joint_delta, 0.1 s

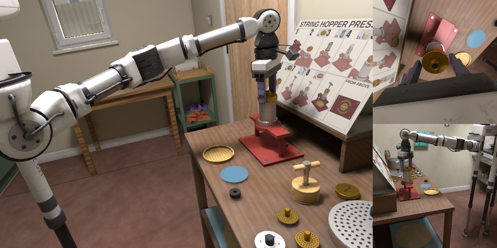R joints -51 98 85 52 87 99 40, 850 278 193, 1 0 -100, -67 -75 -1, 70. Torso joints 672. Base. Camera 593 -474 467, -2 92 -40, 99 -5 -15

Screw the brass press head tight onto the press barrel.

R502503506496495500222500 B500500500
